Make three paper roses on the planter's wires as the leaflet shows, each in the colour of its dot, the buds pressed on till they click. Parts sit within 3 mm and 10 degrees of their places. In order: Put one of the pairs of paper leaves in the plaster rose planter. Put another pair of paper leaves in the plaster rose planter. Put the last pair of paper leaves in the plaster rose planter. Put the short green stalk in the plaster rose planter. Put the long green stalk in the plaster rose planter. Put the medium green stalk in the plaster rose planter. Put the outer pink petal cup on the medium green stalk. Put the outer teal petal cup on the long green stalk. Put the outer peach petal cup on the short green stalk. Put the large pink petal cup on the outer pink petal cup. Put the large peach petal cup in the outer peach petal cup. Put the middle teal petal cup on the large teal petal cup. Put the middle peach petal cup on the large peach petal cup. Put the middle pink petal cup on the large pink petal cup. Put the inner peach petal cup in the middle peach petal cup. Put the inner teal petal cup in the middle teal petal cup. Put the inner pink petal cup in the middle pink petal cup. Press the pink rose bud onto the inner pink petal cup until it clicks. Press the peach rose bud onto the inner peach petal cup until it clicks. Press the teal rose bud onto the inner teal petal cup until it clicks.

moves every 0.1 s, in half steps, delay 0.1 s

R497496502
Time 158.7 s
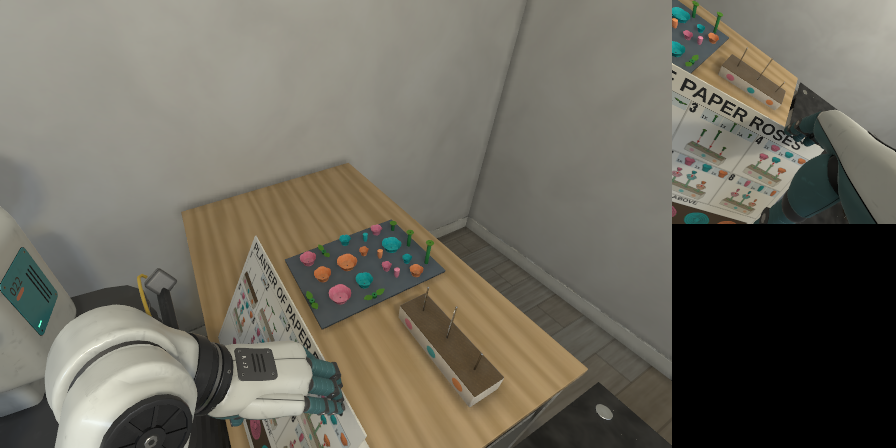C539 R478606289500600500593500536096t515488623i521606624m504606625r487607622l472604602e442608221

R497492502
R497482502e494484494
R497470502e492472495
R497458502e489462498
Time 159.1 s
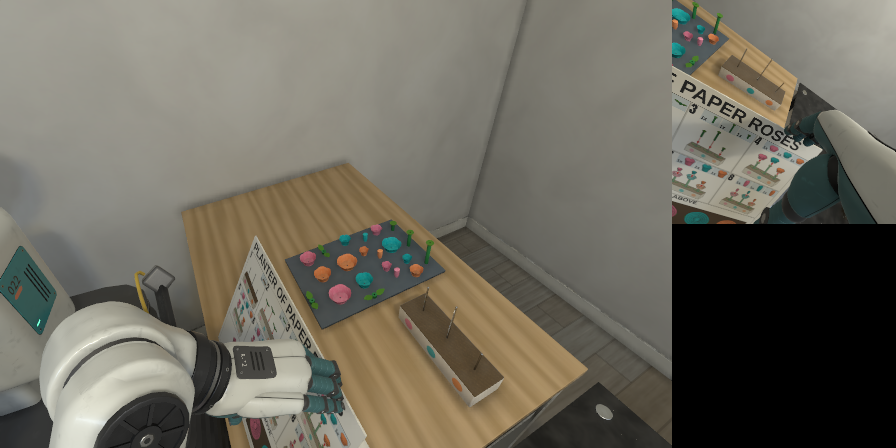C539 R477604289500600500593500536096t515488623i521606624m504606625r487607622l472604602e442607221

R497450502e491458501
R498440504e496454505
R498440504e496454505
R498444504499500498500e494454502
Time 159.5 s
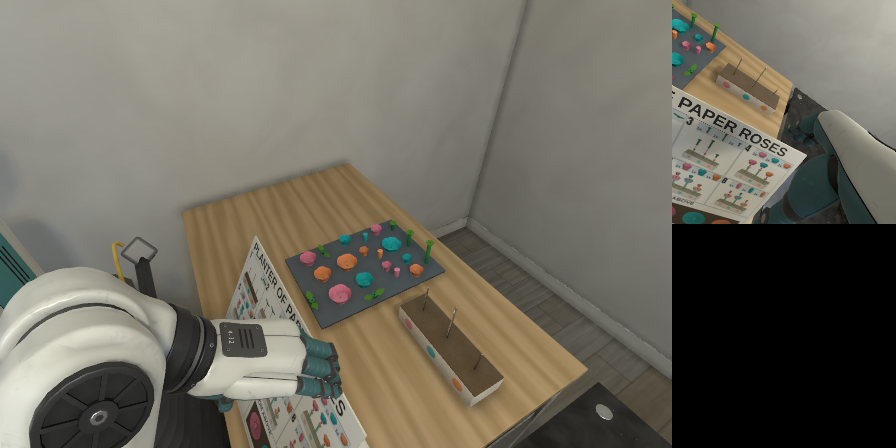C539 R477593288500600500593500536096t515488623i521606624m504606625r487607622l472604602e442599223

R499450503e491454496
R499452503e491454496
R498452504e491454496
R498452504e492454495
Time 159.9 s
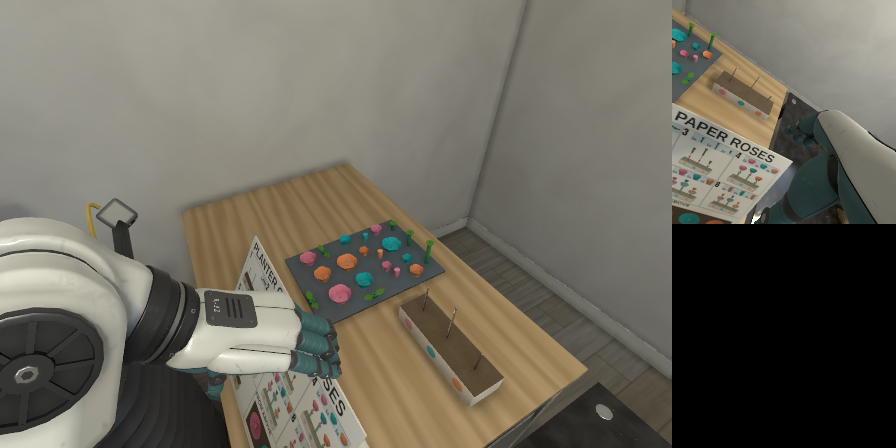C539 R477583289501600500593499536096t515488623i521606624m504606625r487607622l472604602e441590225

R499454503e491454494
R498452501e491454494
R497456502e493456493
R498458504e491458494
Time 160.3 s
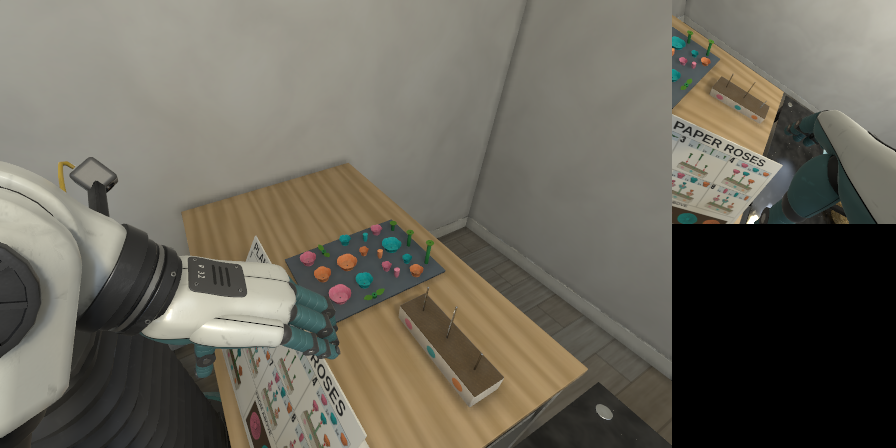C539 R477573288501600500593499536096t515488623i521606624m504606625r487607622l472604602e441581226

R499456503e492456495
R499456503e493456493
R498462504e492458491
R498466504501500502500e488460489
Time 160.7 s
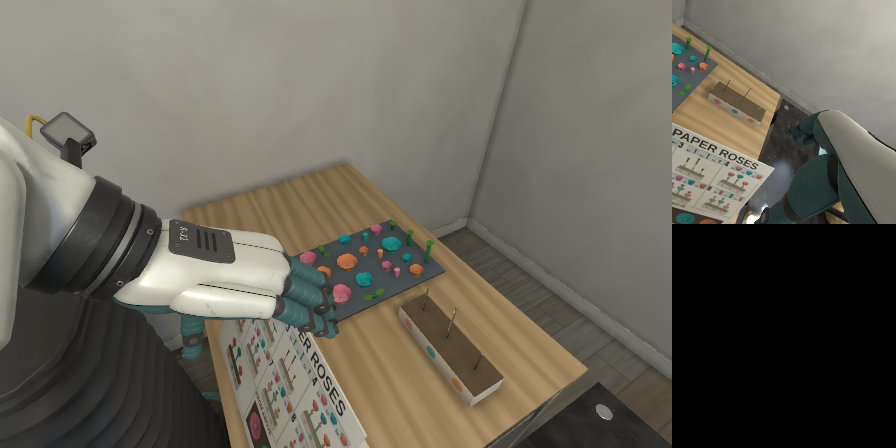C539 R477565289501600500593499536096t515488623i521606624m504606625r487607622l472604602e440573226

R499476503e487468487
Re490482488
hold
hold
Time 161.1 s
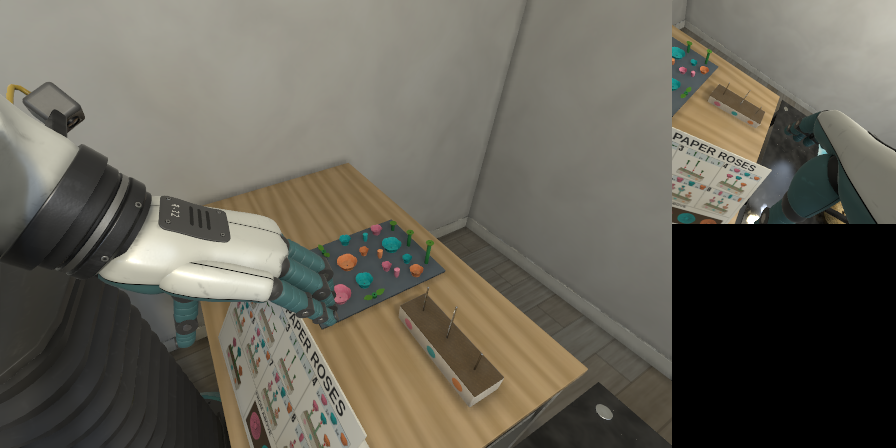C539 R478561289500600501593500536096t515488623i521606624m504606625r487607622l472604602e439567226

hold
hold
hold
B500500505
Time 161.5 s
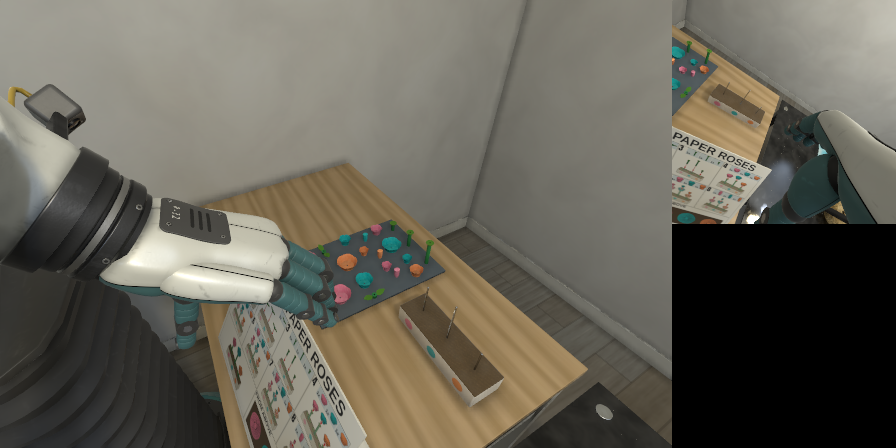C539 R478561289500600500593500536096t515488623i521606624m504606625r487607622l472604602e439567226

B500500513
B500500523
B499499533
B499499542
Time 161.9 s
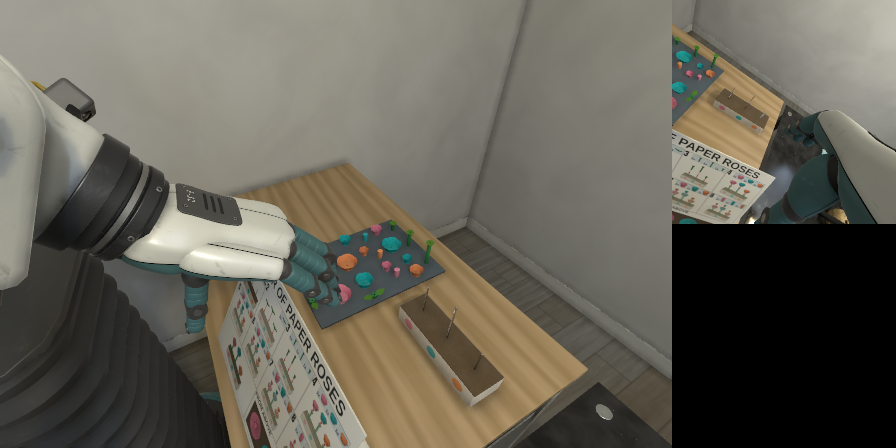C539 R478561294500600501591500541096t515488623i521606624m504606625r487607622l472604602e442567228

B499499550
B499499557
R498496504 B499499564
B499499570
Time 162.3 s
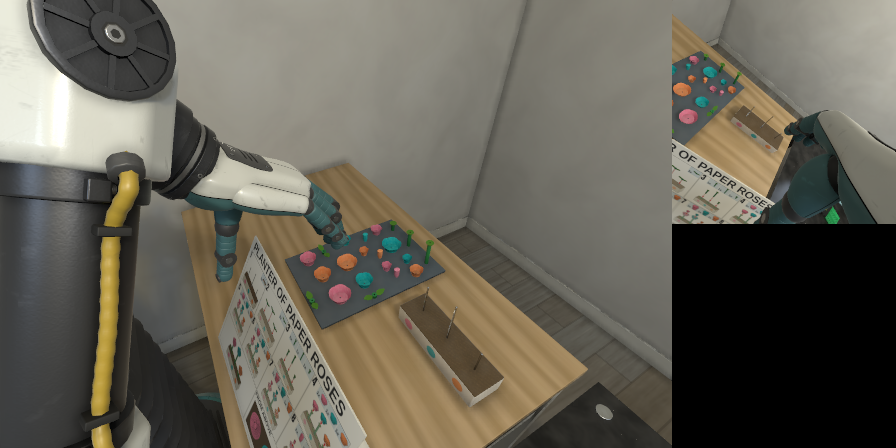C539 R480561312500600500584500554096t515488623i521606624m504606625r487607622l472604602e453567240

B499499574
B499499578
B499499579
B499499581
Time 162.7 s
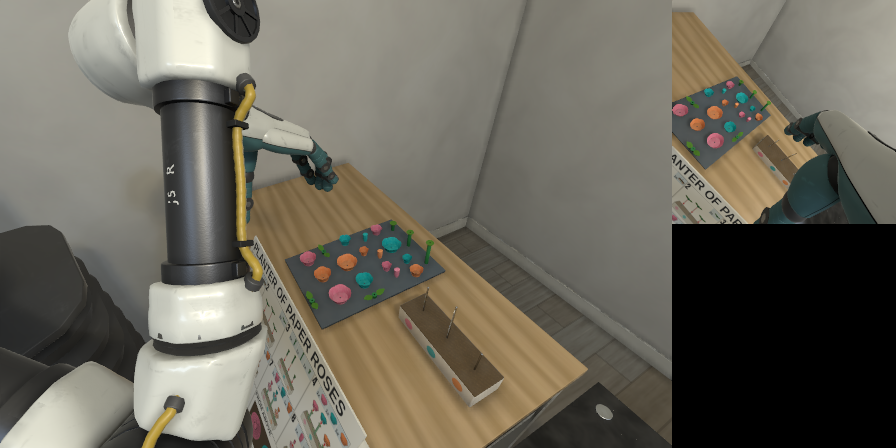C539 R477561338500600500570500572096t515488623i521606624m504606625r487607622l472604602e467567262

B499499583
B499499581
B499498579
B499498574
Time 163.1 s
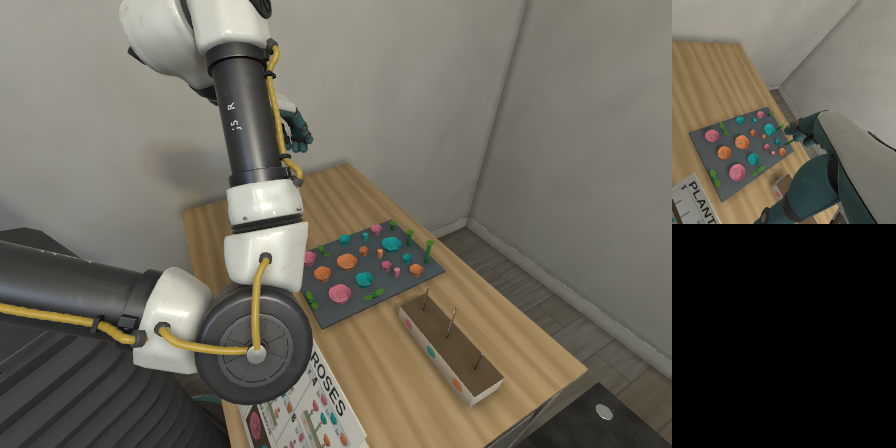C539 R467561365499600500550500587096t515488623i521606624m504606625r487607622l472604602e476567288

B499499569
B499500563
B499499558
B499499551
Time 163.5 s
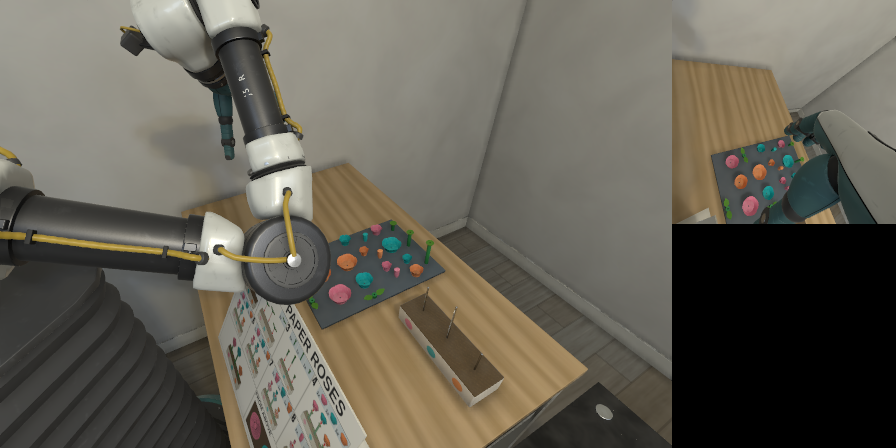C539 R454561384499600500532500595096t515488623i521606624m504606625r487607622l472604602e478567312

B499499542
B500500532
B500500523
B500500514
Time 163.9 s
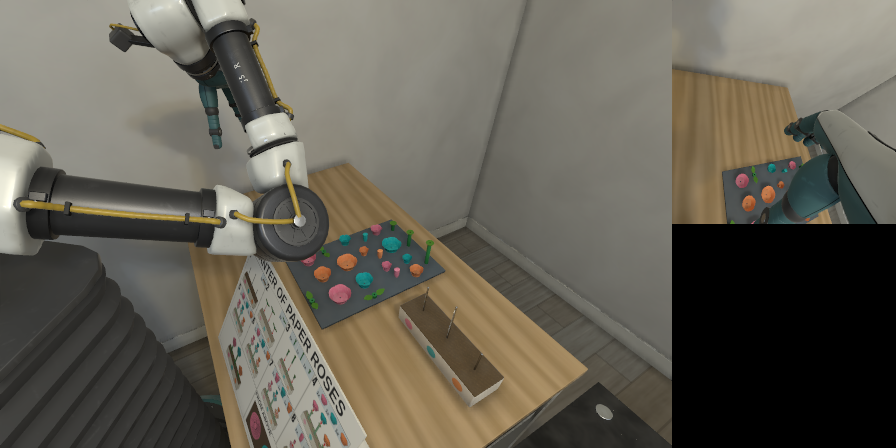C539 R445561394499600500520500598096t515488623i521606624m504606625r487607622l472604602e477567327

B499499508
B499498512
B499495525
B500492541
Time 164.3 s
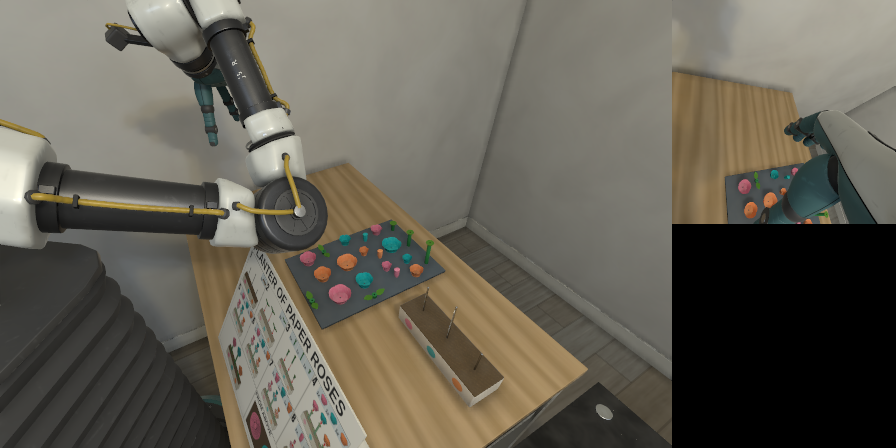C539 R442561397500600500516500599096t515488623i521606624m504606625r487607622l472604602e477567331

B500490555
B499488565
B499487569
B499486570
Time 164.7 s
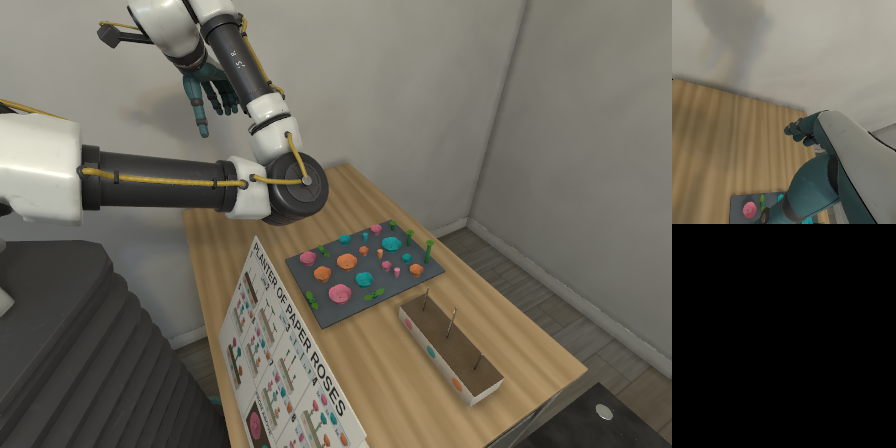C539 R431561409499600500499500600096t515488623i521606624m504606625r487607622l472604602e477567347

B499487567
B499489561
B499491549
B499494534
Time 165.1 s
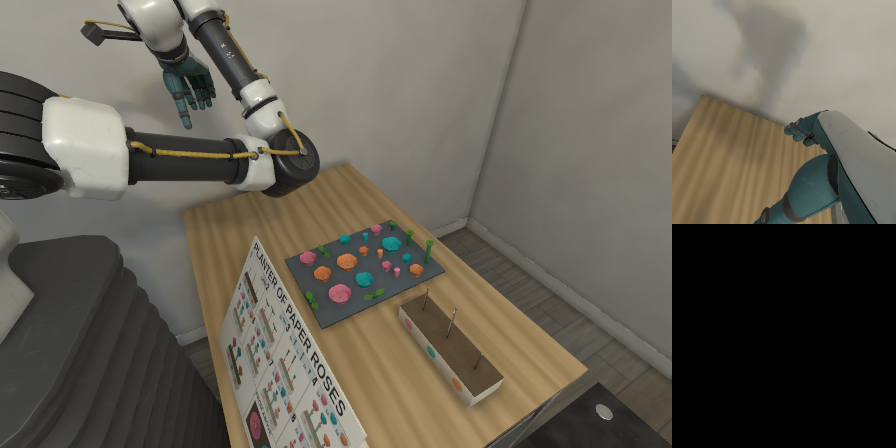C539 R417561419499600500480500598096t515488623i521606624m504606625r487607622l472604602e472567368

B500497518
hold
hold
hold
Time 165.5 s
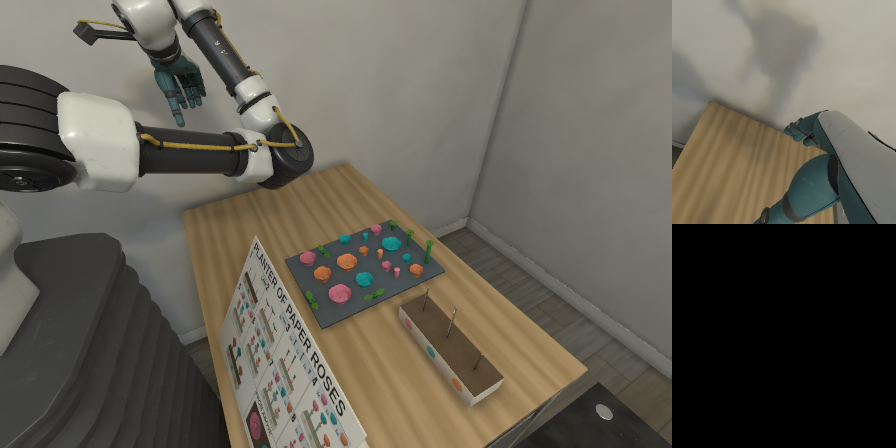C539 R412561421500600500476500597096t515488623i521606624m504606625r487607622l472604602e469567375

hold
hold
Rm500498500
Ri498500500m500481499r500489501l500498501
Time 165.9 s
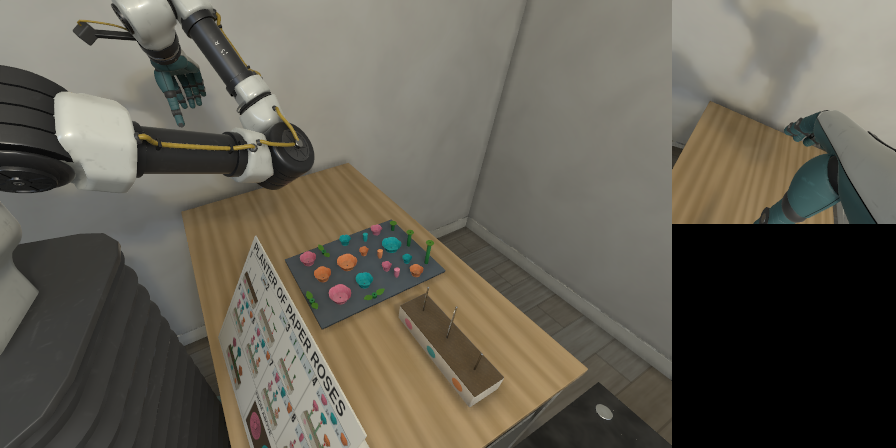C539 R412561421499600500476500597096t515488623i521606624m504606625r487607622l472604602e470567375

Ri496500500m500456485r500458494l502476507
Ri495500500m502446462r502437467l506446496
Rm502461457r503451448l507440468
Ri498500500m502484471l505464455
